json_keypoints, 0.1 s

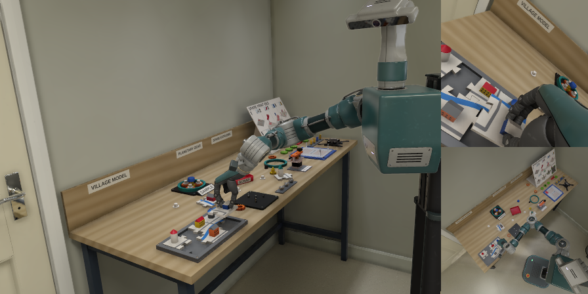R 544 -57 84, 2 1 -100, 91 -42 1, 16, tips 15 31 124, 24 62 125, 6 62 125, -10 43 56, -22 41 51. Base. Camera 368 1094 582, 15 -96 -25, -99 -14 -7
{"arm": {"points": [542.1, -58.6, 203.6, 528.0, -49.5, 83.4, 560.4, -64.6, 83.8], "thumb": [15.3, 31.1, 123.7], "index": [23.6, 61.6, 125.2], "middle": [6.5, 62.1, 124.9], "ring": [-9.9, 43.3, 55.7], "little": [-21.8, 41.4, 51.0]}, "base": [0.0, 0.0, 0.000]}

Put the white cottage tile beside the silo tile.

{"arm": {"points": [532.9, -54.7, 181.1, 524.3, -48.9, 61.0, 543.1, -58.9, 61.1], "thumb": [17.1, 48.5, 118.2], "index": [22.6, 51.8, 122.1], "middle": [5.9, 53.5, 121.5], "ring": [-10.1, 43.6, 55.4], "little": [-21.1, 40.6, 51.8]}, "base": [0.0, -0.1, 0.000]}
